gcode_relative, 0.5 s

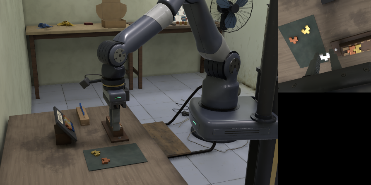R 478 302 75, -1 0 -100, 24 -97 0, 26. Camera 454 1231 490, -5 -95 -32, -100 6 0

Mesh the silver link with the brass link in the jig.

G91 G1 X3.8 Y-59.9 Z10.0 A-0.2 B0.0 C-52.9 S17.7
